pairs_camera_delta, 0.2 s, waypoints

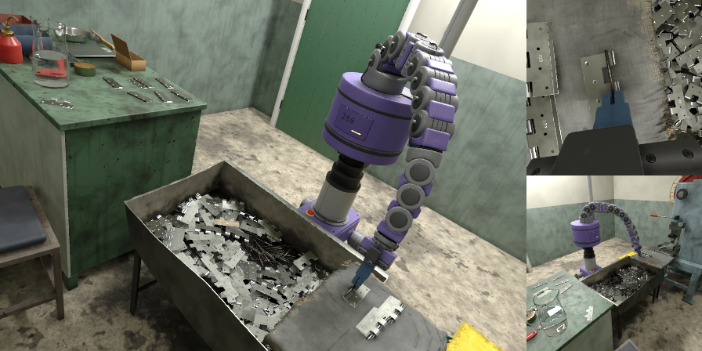R 272 302 1024, -49 85 16, -72 -51 47, 3. Base. Camera 1344, 24 -83 -50

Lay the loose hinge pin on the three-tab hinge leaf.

position x=-1 y=+5 z=+1 rotation rx=-0.1 ry=+0.0 rz=+0.0 grip=+10 | base forward=+0 left=+0 turn_left=+0.0
